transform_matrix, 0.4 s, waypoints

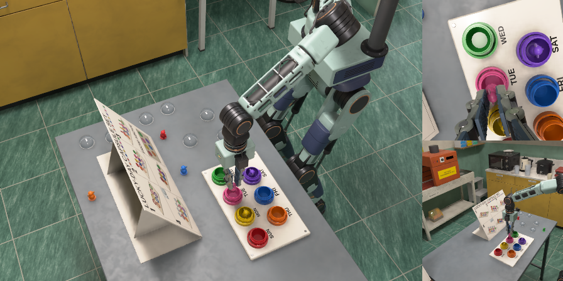R 533 330 898, -1 0 -100, -100 0 1, 14. Base. Camera 955 1077 2160, -26 -57 -78, -90 43 0
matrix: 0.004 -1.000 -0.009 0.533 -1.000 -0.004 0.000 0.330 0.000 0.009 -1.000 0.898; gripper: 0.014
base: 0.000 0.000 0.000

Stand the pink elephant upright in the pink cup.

matrix: 0.004 -1.000 -0.008 0.532 -1.000 -0.004 0.000 0.329 0.000 0.008 -1.000 0.871; gripper: 0.008
